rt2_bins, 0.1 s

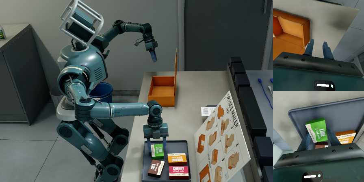R 479 -449 33, 3 -19 -98, 99 14 1, 58. L 420 263 142, 25 -26 -93, 9 96 -25, 30. Base. Camera 596 -1465 1001, -15 83 -53, 99 13 -9

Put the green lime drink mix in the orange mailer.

0 128 128 128 128 128 128 127 128 128 128 128 128 128 184 128 128 128
